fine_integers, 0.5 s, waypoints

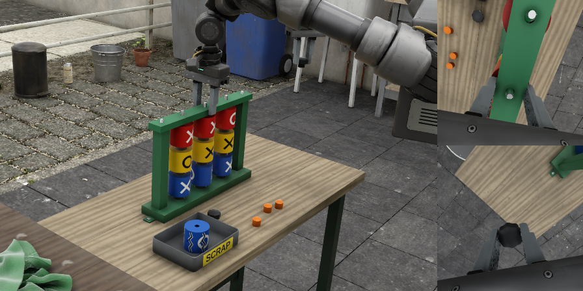R 444 -233 328, 0 0 -100, 75 66 0, 29. L 609 115 253, 0 0 -100, 96 -29 0, 40. Base. Camera 56 1536 783, 31 -87 -38, -93 -36 6
44448,-23252,32844,12879,28646,2,2930,60875,11534,25325,-25186,-18744,-71,3980,0,0,0

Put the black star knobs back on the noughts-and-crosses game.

44467,-23259,32843,12879,28647,0,1829,60839,11502,25657,-25180,-18741,-63,6181,-12,1,1
